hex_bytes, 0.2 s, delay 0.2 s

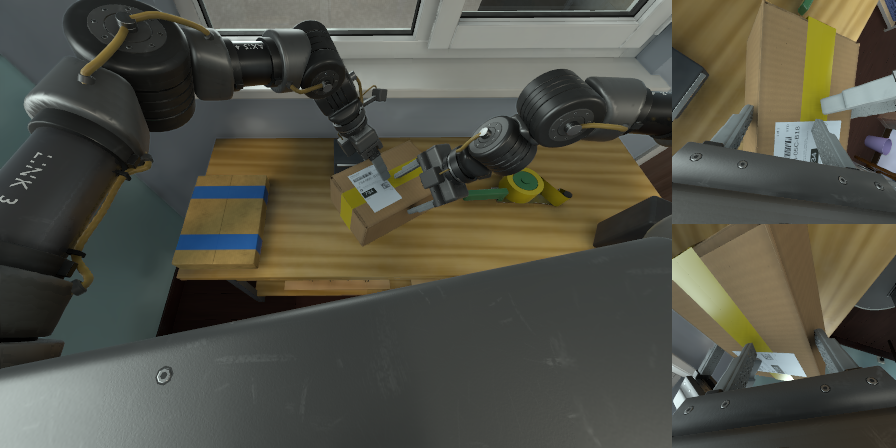R 163 484 332, -49 85 17, 33 36 -87, 77. L 97 484 407, 49 85 -16, 34 -36 -87, 78. Base. Camera 692, 0 89 46, 100 0 0

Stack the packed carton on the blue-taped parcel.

8008008008008008004F98008008008008008004DF800800800
